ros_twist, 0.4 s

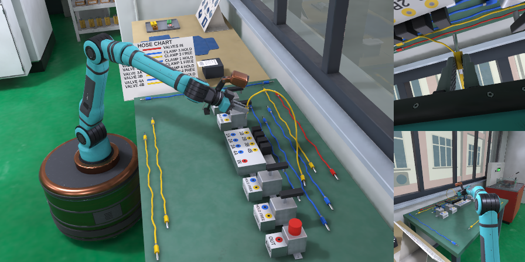R 981 -137 150, 75 42 -52, -46 89 5, 13. Base. Camera 1336 -1521 1001, -32 77 -55, 94 34 -7

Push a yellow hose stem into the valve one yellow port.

twist: {linear: {x: 0.004, y: -0.028, z: -0.076}, angular: {x: -0.02, y: -0.13, z: 0.04}}
gripper: {position: 0.000}
cmd_vel: {linear: {x: 0.000, y: 0.000}, angular: {z: 0.000}}
